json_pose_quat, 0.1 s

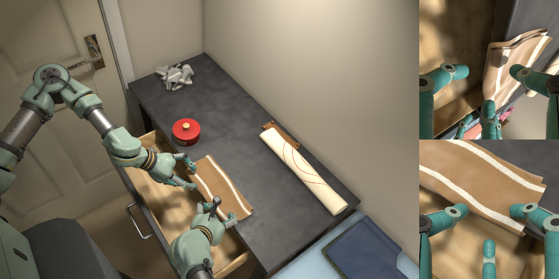R 572 -67 859, 60 36 -71, 14 -92 -36, 59, tips 0 -38 147, 32 19 147, -32 19 147. L 567 94 858, 61 -35 -71, 74 57 36, 59, tips 0 38 147, 33 -19 147, -32 -19 147. Base. Camera 336 -356 1732, 34 50 -80, 84 -55 2
{"right": {"position": [0.572, -0.067, 0.859], "rotation": [0.195, -0.924, -0.007, -0.329], "gripper": 0.059, "thumb": [0.000, -0.038, 0.147], "index": [0.032, 0.019, 0.147], "middle": [-0.032, 0.019, 0.147]}, "left": {"position": [0.567, 0.094, 0.858], "rotation": [0.380, 0.462, 0.801, 0.003], "gripper": 0.059, "thumb": [0.000, 0.038, 0.147], "index": [0.033, -0.019, 0.147], "middle": [-0.032, -0.019, 0.147]}, "base": [0.000, 0.000, 0.000]}

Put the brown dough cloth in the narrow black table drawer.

{"right": {"position": [0.574, -0.066, 0.859], "gripper": 0.065, "thumb": [0.000, -0.041, 0.147], "index": [0.035, 0.020, 0.147], "middle": [-0.035, 0.021, 0.147]}, "left": {"position": [0.569, 0.093, 0.857], "gripper": 0.064, "thumb": [0.000, 0.041, 0.147], "index": [0.036, -0.021, 0.147], "middle": [-0.035, -0.021, 0.147]}}
